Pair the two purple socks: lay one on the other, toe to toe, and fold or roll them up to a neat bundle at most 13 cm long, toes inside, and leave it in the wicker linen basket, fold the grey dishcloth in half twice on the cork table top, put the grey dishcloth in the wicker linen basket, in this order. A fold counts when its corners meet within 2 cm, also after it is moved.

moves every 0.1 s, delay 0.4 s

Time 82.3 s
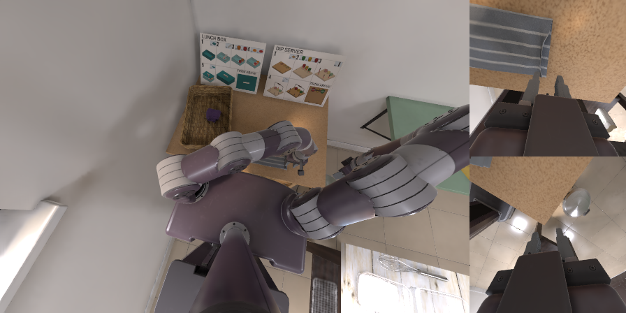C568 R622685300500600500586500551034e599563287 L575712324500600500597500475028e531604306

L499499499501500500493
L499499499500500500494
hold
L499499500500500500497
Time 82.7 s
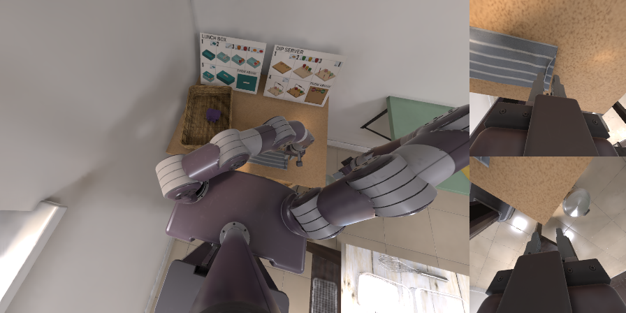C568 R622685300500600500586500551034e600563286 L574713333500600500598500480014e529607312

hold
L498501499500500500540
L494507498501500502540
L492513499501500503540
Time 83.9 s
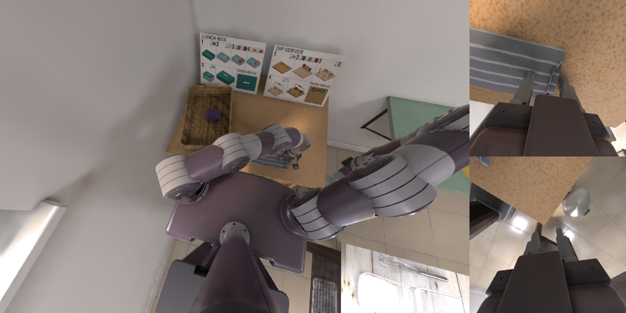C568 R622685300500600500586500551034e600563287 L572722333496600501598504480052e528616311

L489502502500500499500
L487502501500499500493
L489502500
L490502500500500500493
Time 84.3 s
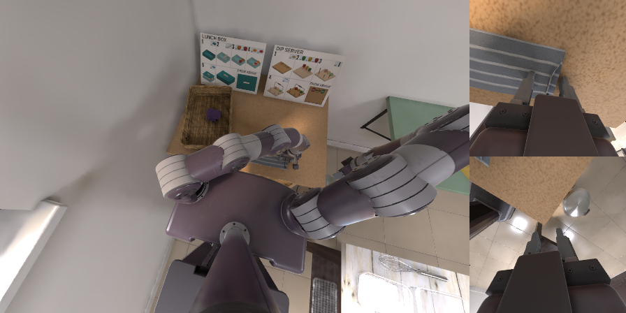C568 R622685300500600500586500551034e600563287 L572723334497600501598503480052e529618312

L490502500
L492502500500500501493
L493502500
L496502499500500500493
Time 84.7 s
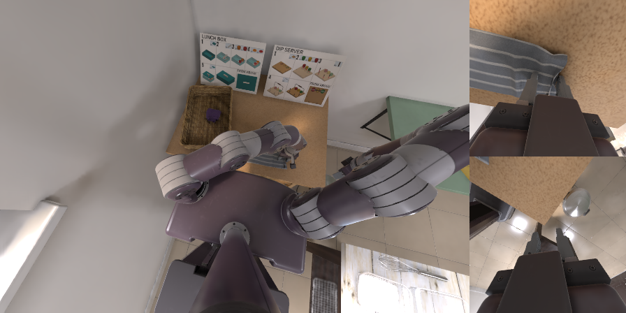C568 R622685300500600500586500551034e600563287 L568723335498600501598503481032e528614313

hold
L497502499500500500493
hold
L499502499500500500496
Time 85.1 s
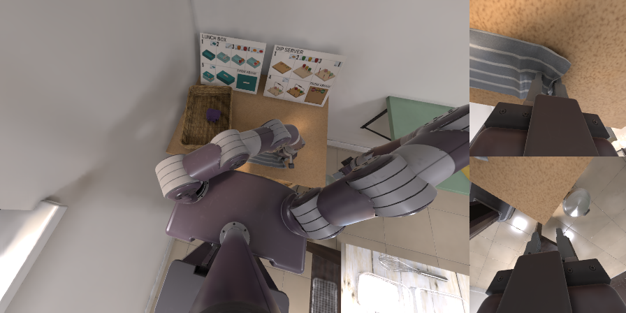C568 R622685300500600500586500551034e600563287 L567723335497600501598503481018e527613314

hold
L497502499500500500497
hold
hold
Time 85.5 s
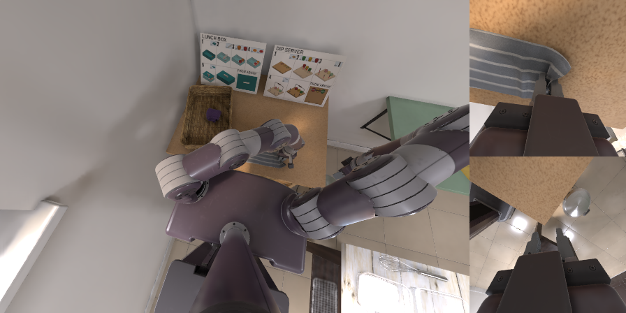C568 R622685300500600500586500551034e600563287 L567723335497600501598503481007e527613314

L496493499499500498500
L492482500498500496500
L487471502498500494500
L480466503497500493500
L471469505496500493500
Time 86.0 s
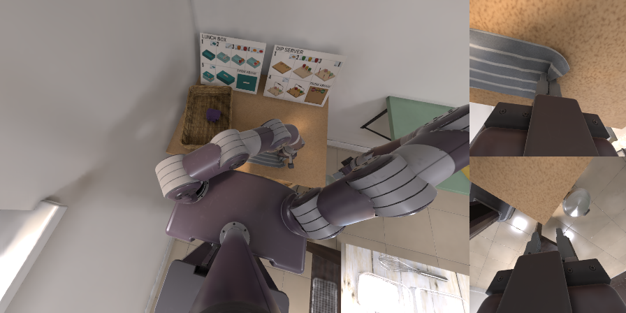C568 R622685300500600500586500551034e600563287 L567723335497600501598503480006e527613314

L464475506495500494500
L459484507493500495500
L457494508492500495500
L457504508492500494500
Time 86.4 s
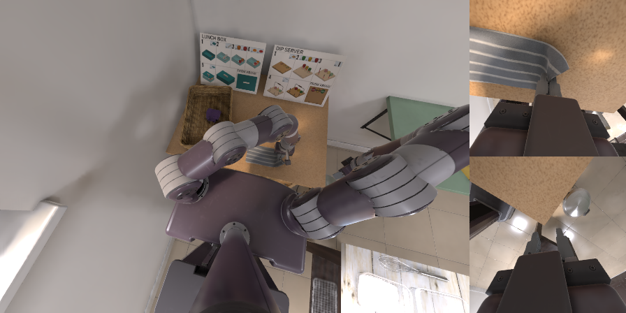C568 R622685300500600500586500551034e600563287 L561712336506600498598494481006e523598317

L460513507493500493500
L467522505498500489500
L476527503503499485500
L484525502506498486500
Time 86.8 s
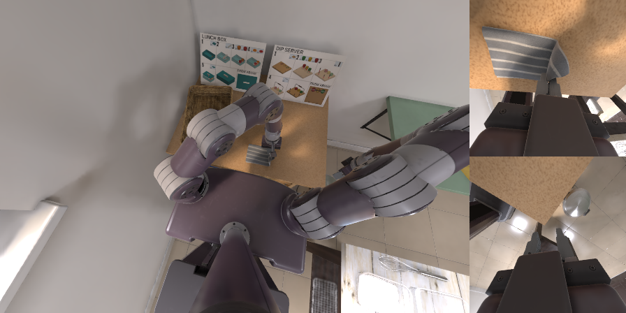C568 R622685300500600500586500551034e600563287 L545705339515598489597483482006e512587325

L491519500507498488500
L496510500505499493500
hold
hold
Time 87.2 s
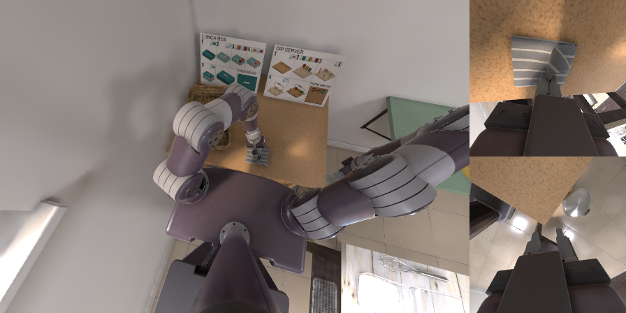C568 R622685300500600500586500551034e600563286 L531714342531594485593467483006e497596330

hold
hold
hold
L495499500
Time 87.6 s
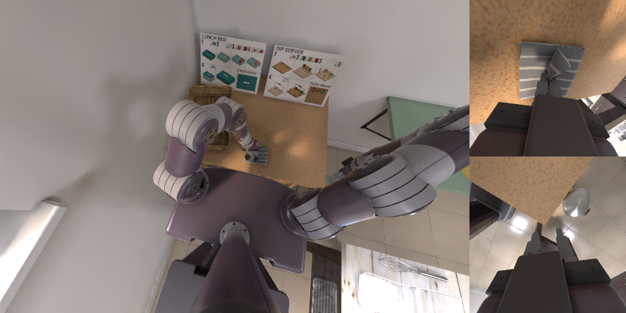C568 R622685300500600500586500551034e600563287 L529720343541591492589458483006e491603327

L492499500
L493499500
hold
hold
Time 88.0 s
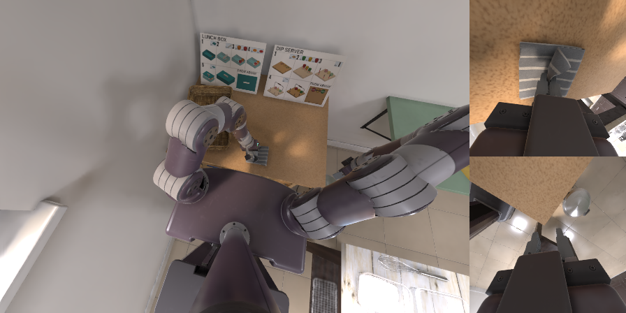C568 R622685300500600500586500551034e600563287 L529720343541591492589458482006e491603327

hold
L498495500500500501540
L495491500501500502500
L491490501501500503500
L487490502501500504500
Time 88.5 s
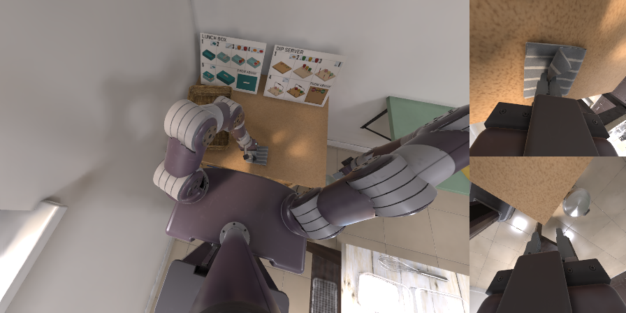C568 R622685300500600500586500551034e600563287 L527720343541591492589458482006e489602327

L485486502501500506500
L487481502502500508500
L494477501502500511500
L501476500502502512500
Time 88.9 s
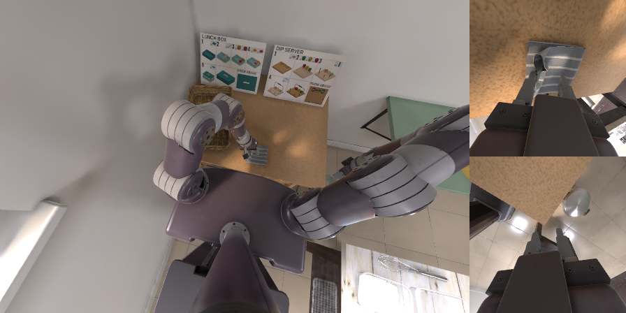C568 R622685300500600500586500551034e600563287 L525717343539592493590461482046e489599327

L505484500504513508500
L507494503505524505500
L508499504504531504500
L509499505504534503500
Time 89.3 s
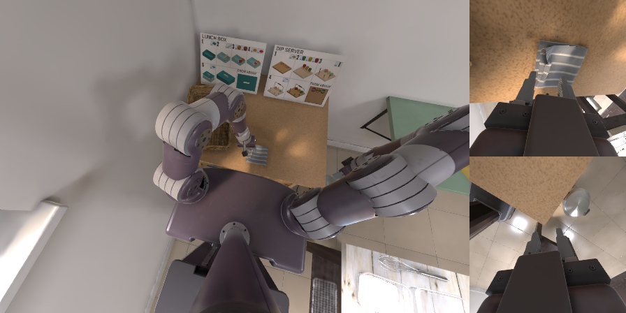C568 R622685300500600500586500551034e601563287 L520709344528596495594472482046e491588328

L508499505504535503500
L509499505504536503500
L509499505503536503500
L509499505503536502500
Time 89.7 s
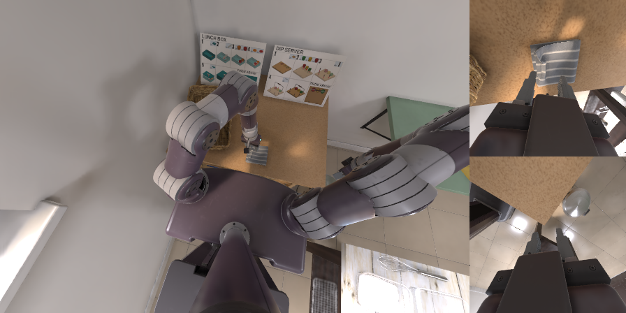C568 R622685300500600500586500551034e600563287 L523705346516599495586483451046e499583331

L509500506502535502500
L509501507501535503500
L509502508500533502500
L508503510500529502500
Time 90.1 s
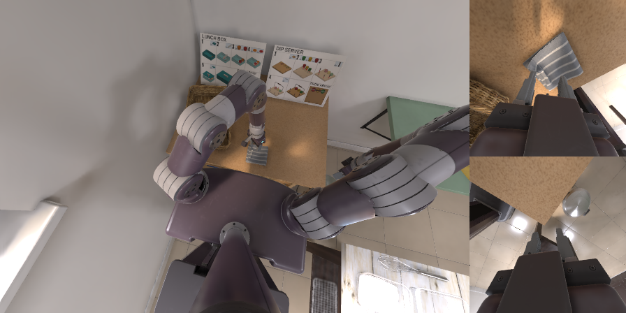C568 R622685300500600500586500551034e600563287 L528705348508599493549490413046e504584331

L506507512500519501500
L503510512500508500500
L501507508
hold
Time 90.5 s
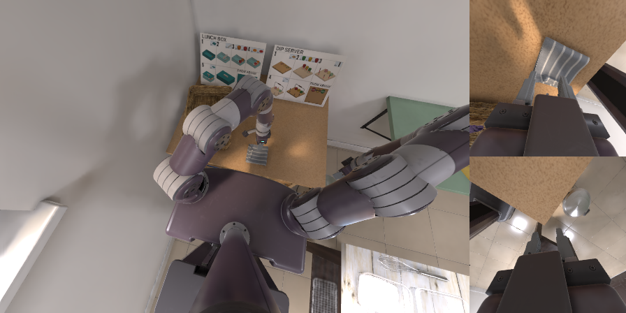C568 R622685300500600500586500551034e600563287 L532706351501600492498492400046e508588331

L499499500
hold
L499501499500500500503
L499509496
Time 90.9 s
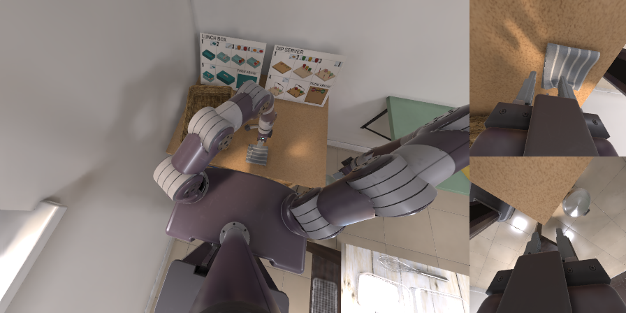C568 R622685300500600500586500551034e600563286 L534709356498600492480492402046e509594333

L499518493
L498524491
L499524492
L499520495
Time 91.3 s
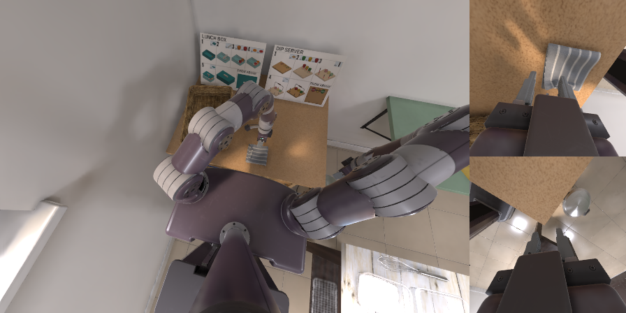C568 R622685300500600500586500551034e600563287 L534710356498600492480492402047e509594333

L499513498
L498506499
hold
hold
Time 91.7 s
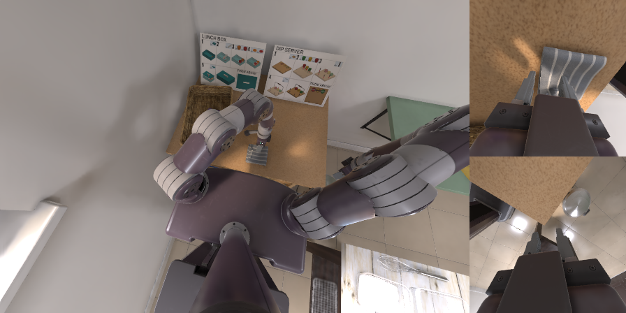C568 R622685300500600500586500551034e600563287 L534719353498600492480492402049e510602333

hold
L497502494496500501493
L497502490493500502500
L496503487493500502493
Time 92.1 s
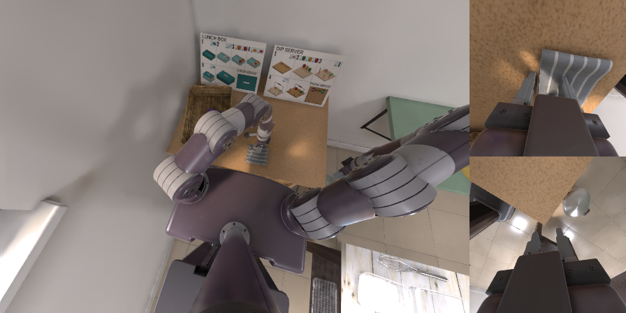C568 R622685300500600500586500551034e600563287 L534722353499600493480492402049e511605333

L496504486495500501493
L495505485
L495505486497501501493
hold
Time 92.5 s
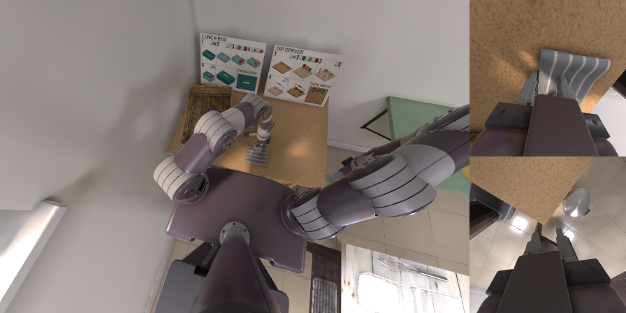C568 R622685300500600500586500551034e600563287 L534722352498599489481489403043e511605333

L497505492497501501493
hold
L497504493497501501493
hold
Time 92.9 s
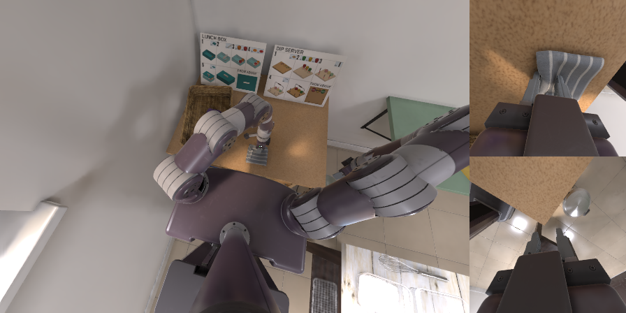C568 R622685300500600500586500551034e600563286 L534722349498599487481487403032e511605332

L498504494498501500493
hold
L498504496498500501494
hold
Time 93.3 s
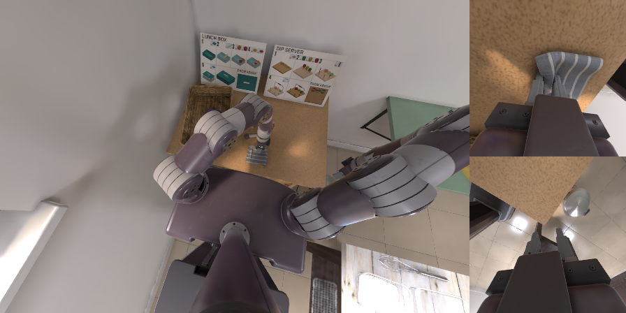C568 R622685300500600500586500551034e600563286 L534722349497599487481486403021e511605332

L498504496499501500496
hold
L498503498499500500497
hold
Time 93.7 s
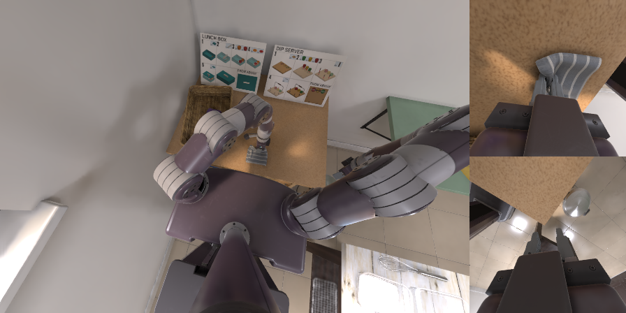C568 R622685300500600500586500551034e600563287 L534722349497599486481485403011e511605332

L498503497500500500500
hold
hold
L498497496501500499500
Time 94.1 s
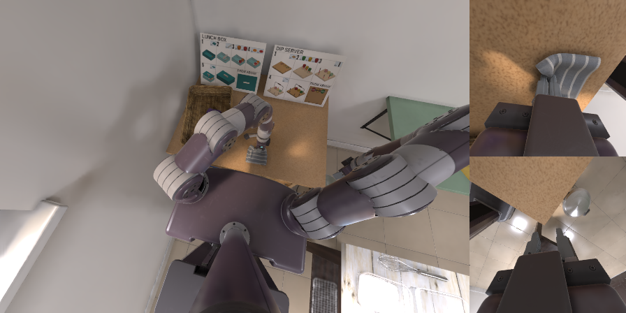C568 R622685300500600500586500551034e600563287 L534722348497599485480485403005e511605333

L497489494504500499500
L497480493506500499500
L498474493507500499500
L498473493508500499500
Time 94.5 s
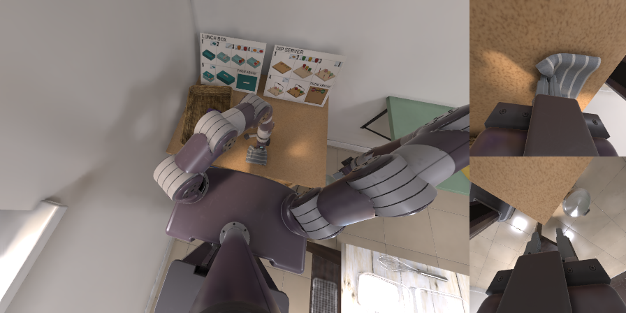C568 R622685300500600500586500551034e600563287 L533722348497599485480485403005e511605333

L498475493507500499500
L498485496
L499495499
hold
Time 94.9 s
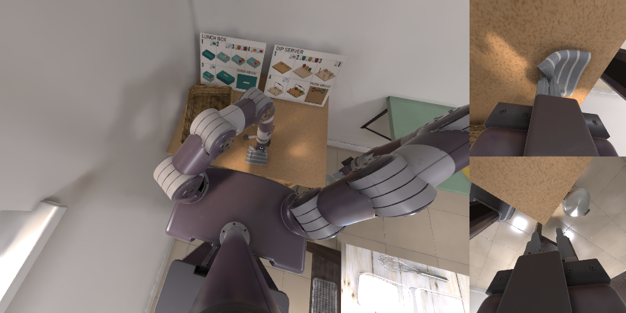C568 R622685300500600500586500551034e600563286 L533715346499600494480493402004e511595329

hold
L499499499501500499500
L499499499
L495492497500495500500
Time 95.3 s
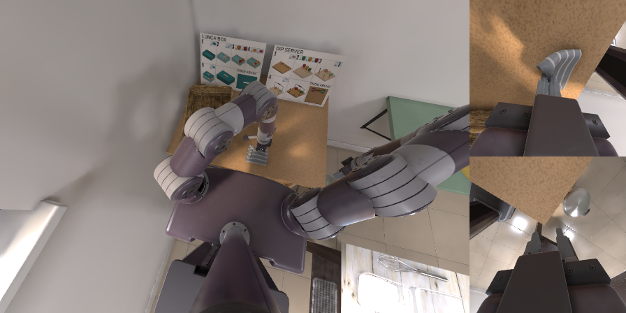C568 R622685300500600500586500551034e600563287 L532709344500600500480500402004e511588326

L489478493500486500500
L483466490500478500500
L480459489500473500500
L478459494499470501500
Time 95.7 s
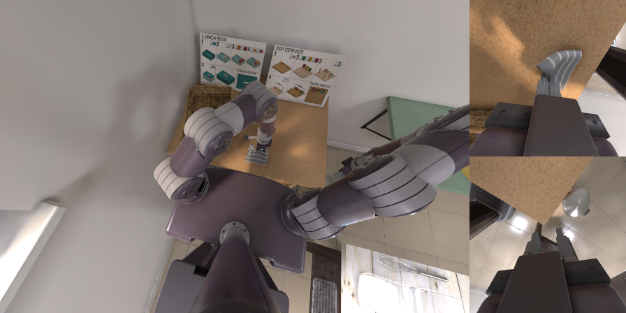C568 R622685300500600500586500551034e600563287 L532708344500600500480500402004e511587326

L476463503499468501500
L476470513499467501500
L477477522500467501500
L477482528500468501500
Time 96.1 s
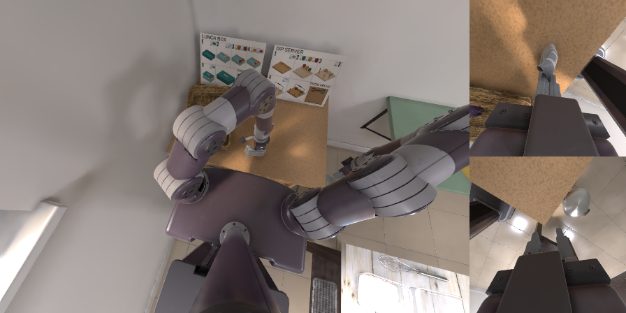C568 R622685300500600500586500551034e600563287 L526696341501600501510501400004e506574322

L476484531500467500500
L477484532500467500500
L477485532500468501500
L474485533501468501500
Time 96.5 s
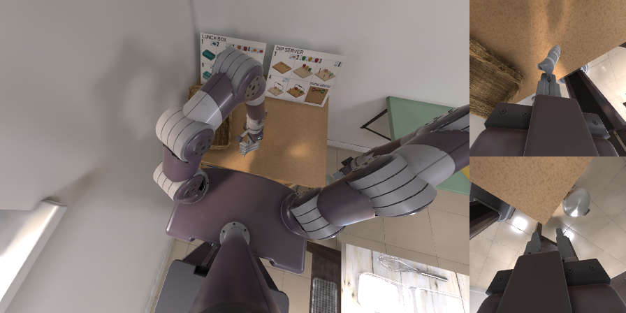C568 R622685300500600500586500551034e600563287 L517682346500600500555500416004e497563323

L471486532501468501500
L464488528500472500500
L456492522500480500500
L451501514501488500500
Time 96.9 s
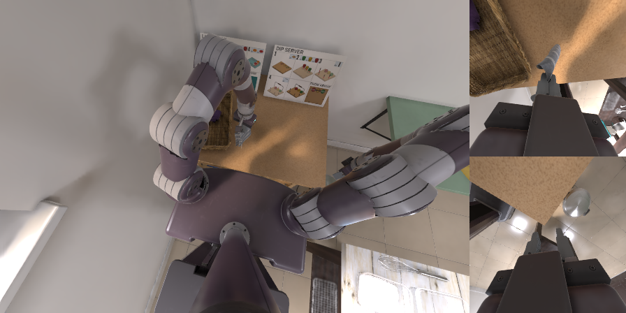C568 R622685300500600500586500551034e600563287 L507676360500600499588499453004e488560328

L451513506
L461526502500499501500
L475540500
L483549500
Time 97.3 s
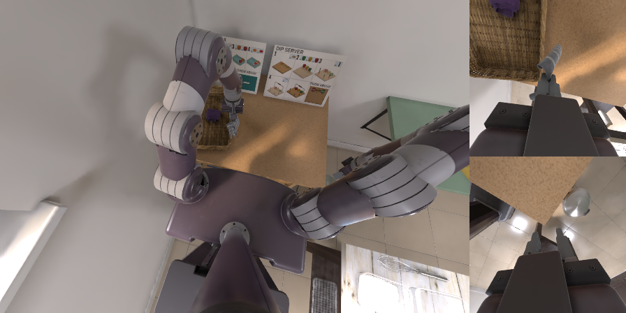C568 R622685300500600500586500551034e600563286 L492671372501600500600499490004e477558332

L485549500
L479546499
L468538500
L459532500
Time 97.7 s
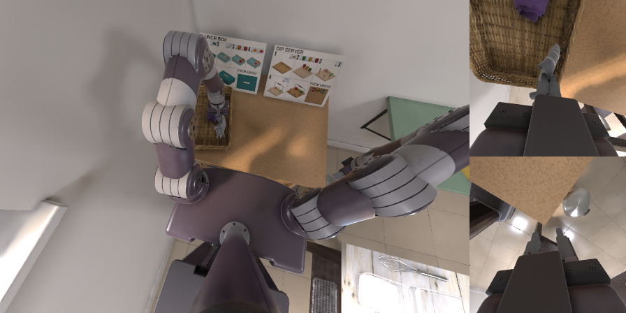C568 R622685300500600500586500551034e601563287 L476682374500600499600500495004e470565339

L455529501
L455527501
L458524501
L464520500
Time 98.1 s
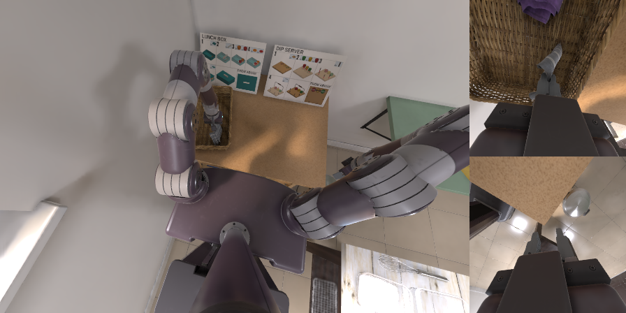C568 R622685300500600500586500551034e600563286 L466701374500600499600500495004e464580347

L472515500
L483509500
L493504499
hold
